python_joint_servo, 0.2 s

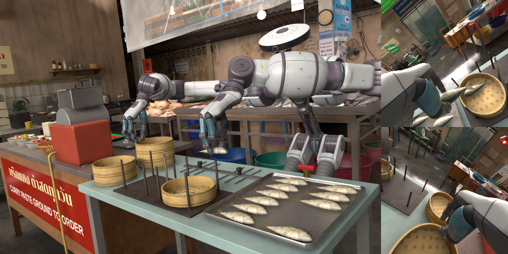R joints 132 63 -89 99 71 -67 41, 832 -366 150, -1 1 -100, 100 -1 -1, 18, tips 22 38 153, 30 77 154, 6 77 154. L joints 128 40 -83 91 56 -73 53, 924 161 172, 11 5 -99, -99 1 -11, 16, tips 21 -33 153, 23 -83 154, 9 -56 78. Torso joints 291. Base. Camera 1598 749 379, -69 -71 -15, -70 71 -11
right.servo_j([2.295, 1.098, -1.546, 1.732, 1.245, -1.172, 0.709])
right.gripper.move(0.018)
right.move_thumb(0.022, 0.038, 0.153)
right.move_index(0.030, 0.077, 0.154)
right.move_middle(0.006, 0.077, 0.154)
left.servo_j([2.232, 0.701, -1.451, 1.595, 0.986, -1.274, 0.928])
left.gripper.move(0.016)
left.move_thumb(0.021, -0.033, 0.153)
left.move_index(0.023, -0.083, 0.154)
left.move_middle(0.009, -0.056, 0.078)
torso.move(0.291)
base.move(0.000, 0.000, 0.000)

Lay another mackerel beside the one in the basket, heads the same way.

right.servo_j([2.295, 1.098, -1.546, 1.733, 1.245, -1.171, 0.710])
left.servo_j([2.210, 0.623, -1.473, 1.580, 0.914, -1.269, 0.995])
left.gripper.move(0.000)
left.move_thumb(0.022, -0.044, 0.151)
left.move_index(0.024, -0.072, 0.152)
